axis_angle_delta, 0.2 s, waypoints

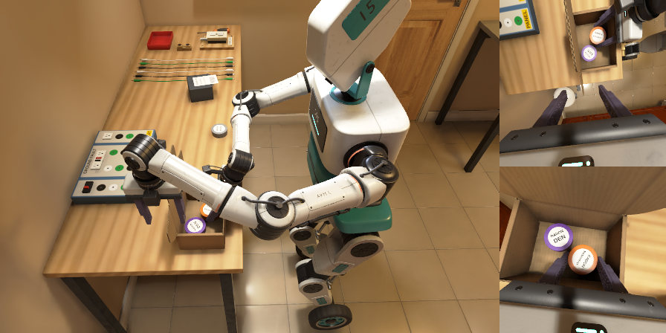R 487 72 28, 42 -2 -91, -5 -100 0, 68. L 588 245 233, 0 -6 -100, -100 5 0, 79. Base. Camera 397 791 990, -4 -69 -73, -100 7 -1

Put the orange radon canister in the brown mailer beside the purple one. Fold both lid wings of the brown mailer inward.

right position: 0.0 0.0 -0.2; rotation: 0.04 -0.73 0.68 0.7; gripper: 5.8
left position: 0.0 0.0 0.0; rotation: 0.74 -0.59 0.33 0.5
base: 0.0 0.0 0.0
